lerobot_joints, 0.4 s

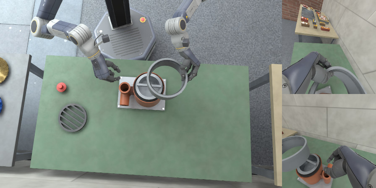R joints 44 59 -61 104 45 -75 68, 569 -121 309, 16 55 -82, 96 -27 0, 6, tips 15 31 125, 15 62 125, 6 44 75, -10 40 66, -22 39 60. L joints 35 65 -71 90 20 -76 136, 672 165 299, 68 -47 -56, -40 -88 25, 4, tips 16 -36 124, 21 -53 125, 6 -56 125, -12 -57 120, -28 -51 109. Torso joints 588. Base. Camera 875 -92 1308, -19 4 -98, 28 96 -1
{"right_j1.pos": 44.4, "right_j2.pos": 59.0, "right_j3.pos": -61.0, "right_j4.pos": 103.6, "right_j5.pos": 45.0, "right_j6.pos": -74.9, "right_j7.pos": 68.0, "right_grip.pos": 7, "right_thumb_x.pos": 15.0, "right_thumb_y.pos": 31.3, "right_thumb_z.pos": 124.6, "right_index_x.pos": 15.4, "right_index_y.pos": 61.9, "right_index_z.pos": 125.4, "right_middle_x.pos": 6.2, "right_middle_y.pos": 43.7, "right_middle_z.pos": 74.7, "right_ring_x.pos": -9.8, "right_ring_y.pos": 39.9, "right_ring_z.pos": 66.1, "right_little_x.pos": -21.6, "right_little_y.pos": 39.2, "right_little_z.pos": 60.0, "left_j1.pos": 35.1, "left_j2.pos": 65.1, "left_j3.pos": -70.7, "left_j4.pos": 89.8, "left_j5.pos": 19.6, "left_j6.pos": -76.3, "left_j7.pos": 135.9, "left_grip.pos": 4, "left_thumb_x.pos": 16.2, "left_thumb_y.pos": -35.8, "left_thumb_z.pos": 123.8, "left_index_x.pos": 20.5, "left_index_y.pos": -53.2, "left_index_z.pos": 124.9, "left_middle_x.pos": 6.0, "left_middle_y.pos": -55.8, "left_middle_z.pos": 125.3, "left_ring_x.pos": -11.9, "left_ring_y.pos": -56.6, "left_ring_z.pos": 120.4, "left_little_x.pos": -27.6, "left_little_y.pos": -50.5, "left_little_z.pos": 109.1, "t1.pos": 588.1, "forward.pos": 0.0, "left.pos": 0.0, "turn_left.pos": 0.0}

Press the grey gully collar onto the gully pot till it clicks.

{"right_j1.pos": 44.2, "right_j2.pos": 59.0, "right_j3.pos": -61.0, "right_j4.pos": 103.7, "right_j5.pos": 45.0, "right_j6.pos": -75.0, "right_j7.pos": 68.1, "right_grip.pos": 7, "right_thumb_x.pos": 15.1, "right_thumb_y.pos": 31.4, "right_thumb_z.pos": 124.6, "right_index_x.pos": 15.2, "right_index_y.pos": 62.5, "right_index_z.pos": 125.5, "right_middle_x.pos": 6.2, "right_middle_y.pos": 43.8, "right_middle_z.pos": 73.9, "right_ring_x.pos": -9.9, "right_ring_y.pos": 39.9, "right_ring_z.pos": 66.1, "right_little_x.pos": -21.5, "right_little_y.pos": 39.2, "right_little_z.pos": 60.1, "left_j1.pos": 28.0, "left_j2.pos": 63.5, "left_j3.pos": -72.3, "left_j4.pos": 86.5, "left_j5.pos": 19.4, "left_j6.pos": -70.5, "left_j7.pos": 134.9, "left_grip.pos": 0, "left_thumb_x.pos": 25.2, "left_thumb_y.pos": -79.7, "left_thumb_z.pos": 96.7, "left_index_x.pos": 19.4, "left_index_y.pos": -29.3, "left_index_z.pos": 112.1, "left_middle_x.pos": 4.8, "left_middle_y.pos": -42.1, "left_middle_z.pos": 117.6, "left_ring_x.pos": -11.3, "left_ring_y.pos": -50.7, "left_ring_z.pos": 117.8, "left_little_x.pos": -26.8, "left_little_y.pos": -49.6, "left_little_z.pos": 108.4, "t1.pos": 587.9, "forward.pos": 0.0, "left.pos": 0.0, "turn_left.pos": 0.0}
